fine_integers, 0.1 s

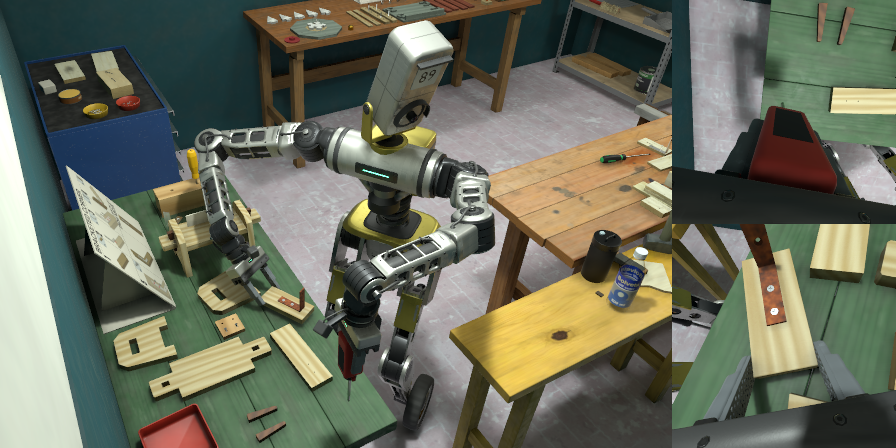R 353 -199 849, 6 64 -77, 100 -9 1, 59. L 597 162 1055, 6 -6 -100, -65 -76 1, 42. Base. Camera 1275 452 1988, -70 -34 -63, -45 90 1
35278,-19866,84923,-19068,-17559,-6970,5909,59674,16164,105463,29120,-10715,1266,4186,0,0,0

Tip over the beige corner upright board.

35190,-19893,84619,-19025,-17452,-6911,4908,59626,16129,105613,29119,-10716,1275,3178,-10,-2,0
